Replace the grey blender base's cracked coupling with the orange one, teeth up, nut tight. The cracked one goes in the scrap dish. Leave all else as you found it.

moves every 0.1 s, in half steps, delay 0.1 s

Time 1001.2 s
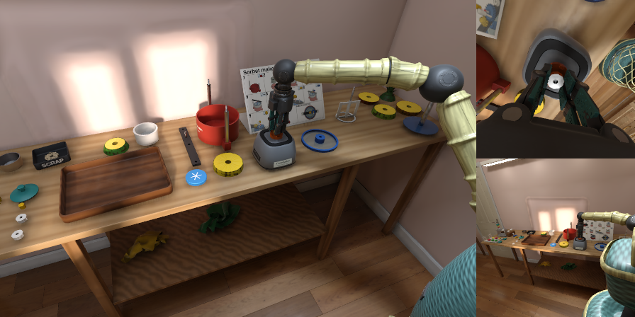C540 R541665493499600499547500412025e658600461

R501500502499610498500
R501498502501610497500e481472460
R501498502501610497500
R501498502500610500500
R501498502500610500500
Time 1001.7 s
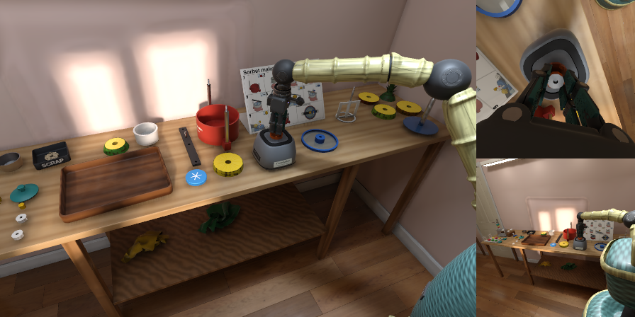C540 R541665493499600500448499415025e653592451

R499498503500610500500e474478453
R501498502502610499500
R501498502502608499500
R500498500500608500500e469484451
R500498500500610500500
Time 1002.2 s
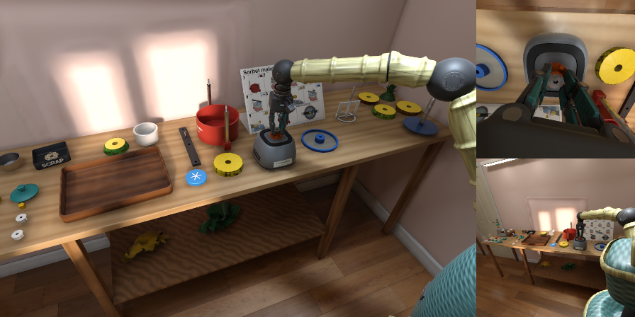C540 R541665493500600500400500500025e646586437

R501498502500610500500
R500498500502610499500e461494449
R500498500501610497500
R500498500499608498500
R500498500500594500500
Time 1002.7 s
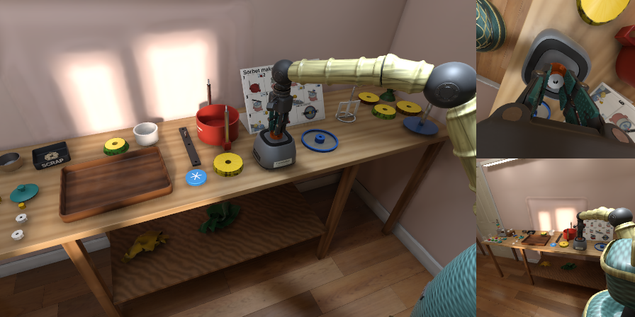C540 R541665493500600500450500586025e637583424

R500498500502560499500
R500498500502528499512
hold
R500500500500502500500
hold
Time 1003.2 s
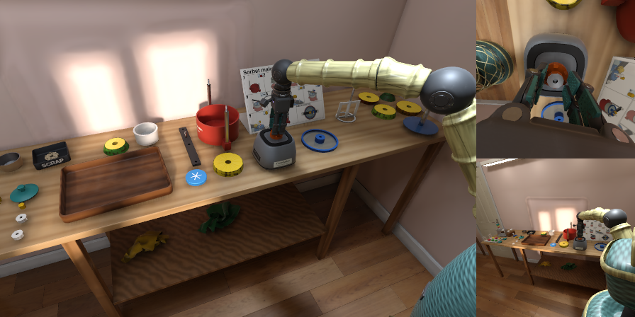C540 R541665493500600500487500599038e631584417

R500500500
hold
hold
hold
R500500500500454500500e519496524
R502500499502406499500
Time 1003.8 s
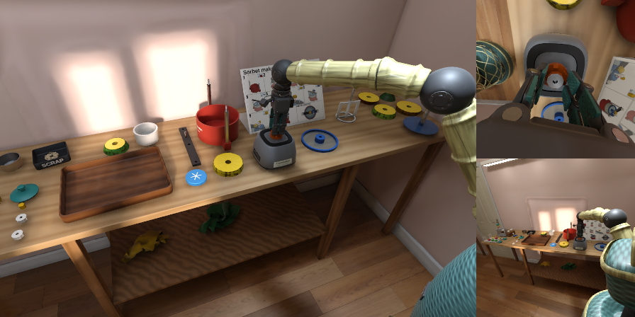C540 R541665493500600500487500599038e631584417

R503500501500390500500
R500500500500390500500e540504555
R498500501500390500500
R500498500500390500500
R499498498500390500500e536514553
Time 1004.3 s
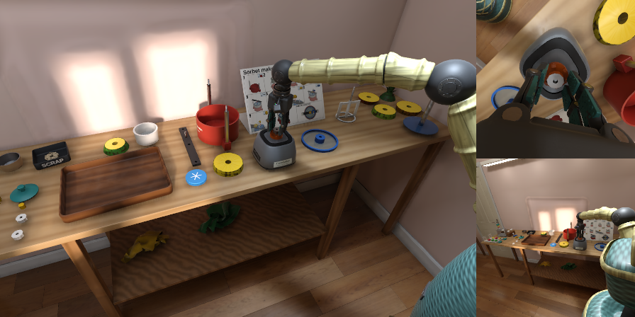C540 R541665493500600501411500545038e641584430

R499500498500390500500
R501502502500390500500
R501500502500390500500e531520552
R501498497500390500500
R500500500500390500500
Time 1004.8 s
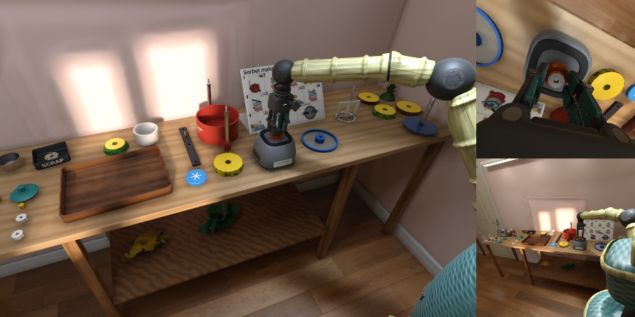C540 R541665493500600501416500445038e650588444

R500500500500390500500e524530549
R500500500500388500500
R500502500500390500500
R499500498500390500500e516532539
R501500497502390499500
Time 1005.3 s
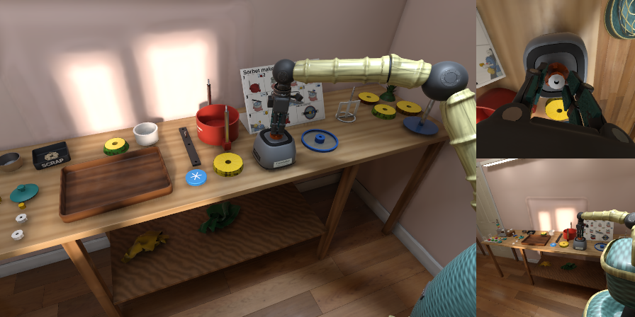C540 R541665493499600500506500400038e655596456

R501500502500390500500
R499500498500390500500e510534536
R499500498500390500500
R502502499500392500500
R500500500500394500500e506532526
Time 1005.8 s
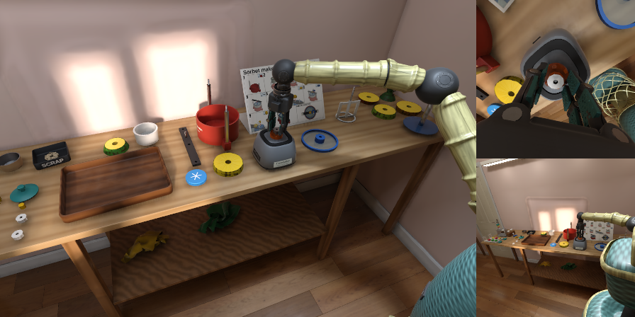C540 R541665493500600500589500455038e658604465

R499500498500394500500
R500500500500396500500
R500500500500430500500
hold
R499500498500496500500
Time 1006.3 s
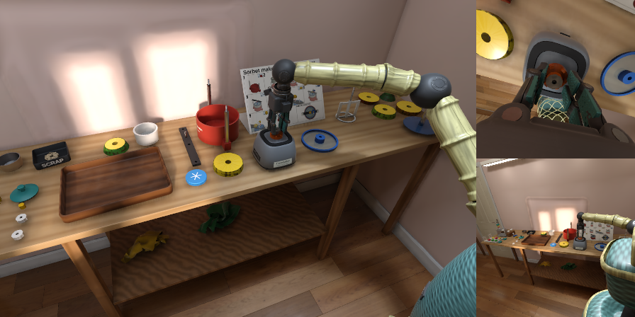C540 R541665493500600499591500542038e659611471

R501500497500500500478
hold
hold
hold
R501500502500504500500
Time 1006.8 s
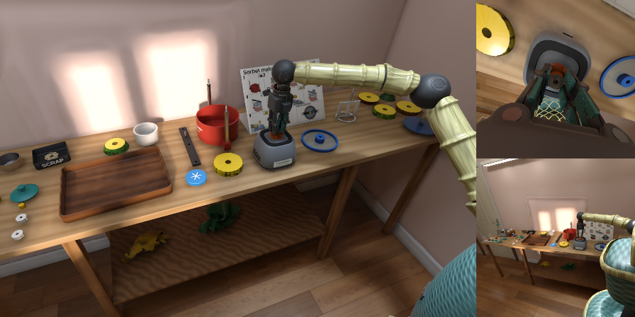C540 R541665493500600499590500544026e659611471

R501500502500538500500e498496497
R501500502500580500500
R501500502500604500500
R501500502500610500500e496470477
R501500502500610500500
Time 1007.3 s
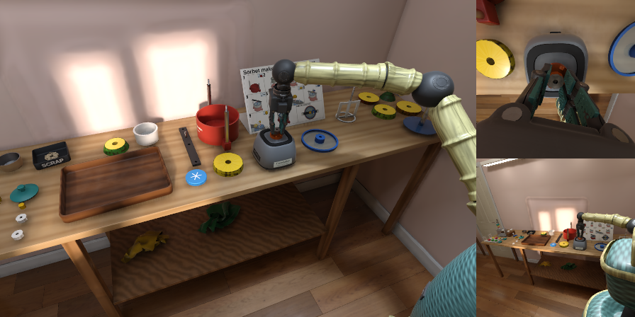C540 R541665493499600499600500495025e659607468

R501500502500612500500e494470474
R501500502499612498500
R501500502499610498500
R501498502502610499500e487470466
R501498502502610499500
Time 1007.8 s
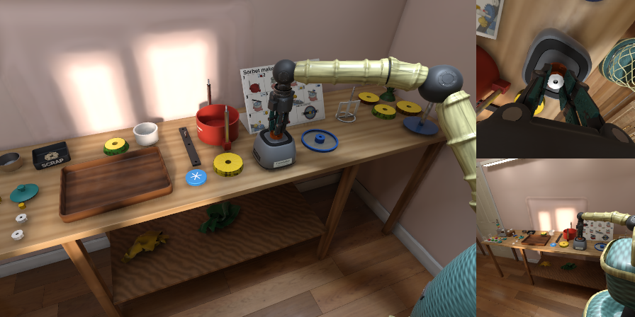C540 R541665493499600499547500412025e657599460

R501498502500608500500
R501498502500610500500
R499498503499610498500e477472458
R499498503499610498500
R499498503500608500500
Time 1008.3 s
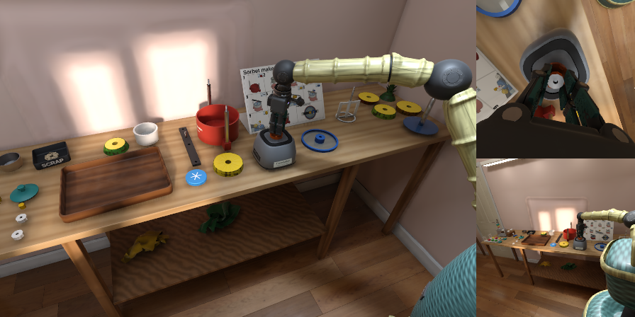C540 R541665493499600500448500415025e653591450

R501498502502610499500e473478451
R501498502502610499500
R501498502502608499500
R500498500502608499500
R500498500500610500500e465488449
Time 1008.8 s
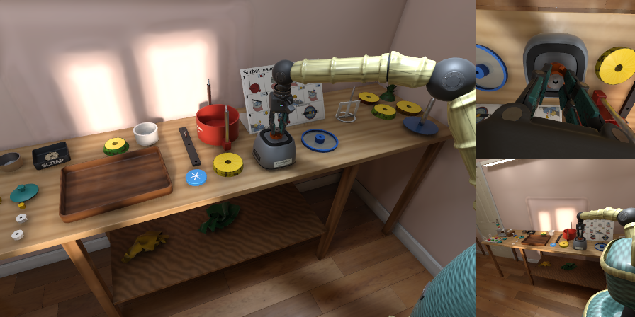C540 R541665493500600500400500500025e645585437

R500498500500610500500
R501498502500610500500
R500498500501610497500e462496451
R500498500501606497500
R500498500500578500500
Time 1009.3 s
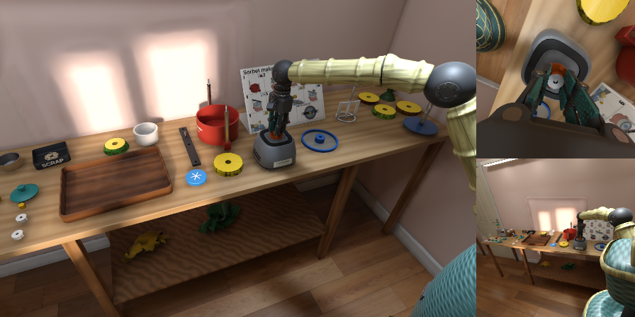C540 R541665493500600500450500587025e636583423

R500498500500542500512
R500498500500516500500
hold
hold
R500500500502496499500
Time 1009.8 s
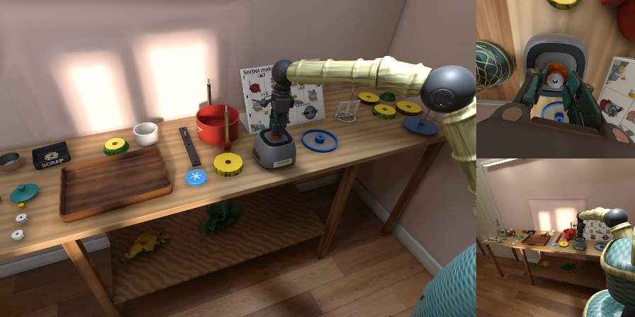C540 R541665493500600500487500599038e632583418

R500500500502462499500
R500500500500418500500
R503500501500396500500e539502551
R503500501500392500500
R499498498500390500500
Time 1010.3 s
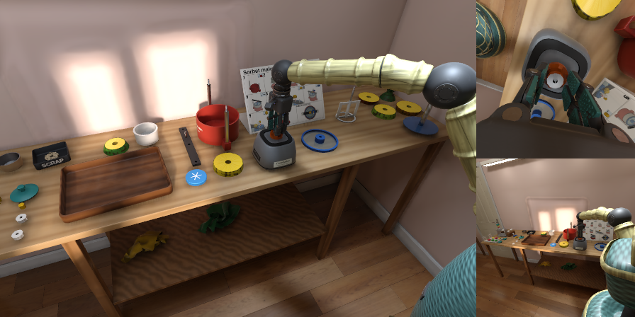C540 R541665493501600501440500580038e637583424

R499498498500388500500e537508555
R500500500500390500500
R501502502500390500500
R500500500500390500500e533520555
R500500500500390500500
